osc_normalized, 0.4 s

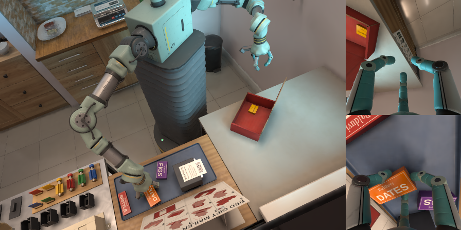R 288 -605 801, 0 0 -100, -10 100 0, 49, tips 0 -37 146, 22 12 143, -28 21 145. L 444 276 956, 21 0 -98, -86 48 -18, 42, tips 0 29 146, 25 -15 147, -25 -15 147. Base. Camera 672 -642 1802, -44 37 -82, 79 59 -16

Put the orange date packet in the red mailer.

[0.004, 0.004, 0.188, 0.000, 0.000, 0.000, 0.52, 0.000, -0.015, 0.005, 0.024, 0.021, 0.010, -0.021, -0.004, 0.006, 0.000, 0.000, 0.000, 0.000, 0.000, 0.000, 0.41, 0.000, 0.000, 0.000, 0.000, 0.000, 0.000, 0.000, 0.000, 0.000, 0.000, 0.000, 0.000]
